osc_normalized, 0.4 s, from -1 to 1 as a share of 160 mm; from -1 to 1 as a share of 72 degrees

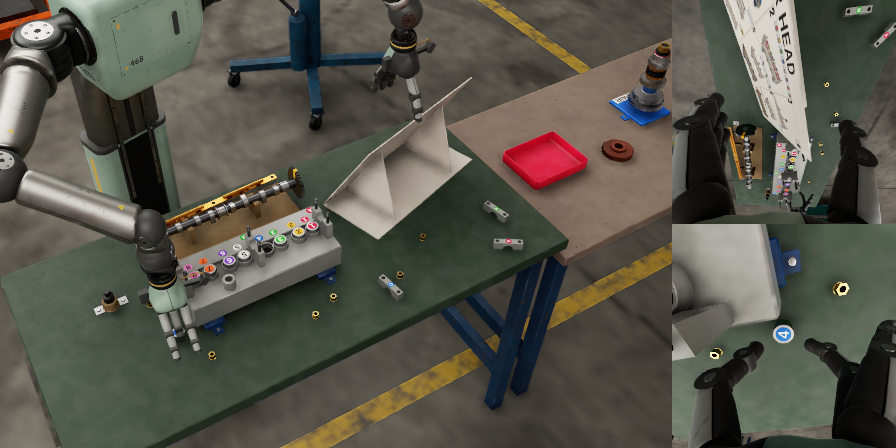R 521 -301 57, 1 2 -100, 93 -37 0, 47, tips 0 -33 145, 23 100 131, 0 32 147, -23 102 129. L 564 392 322, 1 0 -100, 97 -24 1, 126, tips 0 76 145, 23 -74 147, 0 -74 147, -23 -74 147. Base. Camera 1505 -796 1438, -49 50 -72, 72 70 0

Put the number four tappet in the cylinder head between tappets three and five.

[-0.001, 0.006, -0.176, -0.001, 0.001, -0.007, 0.49, 0.000, 0.032, 0.000, 0.000, 0.000, 0.000, 0.000, -0.034, 0.000, 0.000, 0.000, 0.000, 0.000, 0.000, 0.000, 0.000, 0.000, 0.000, -1.00, 0.000, 0.000, 0.000, 0.000, 0.000, 0.000, 0.000, 0.000, 0.000, 0.000, 0.000, 0.000, 0.000, 0.000, 0.000]
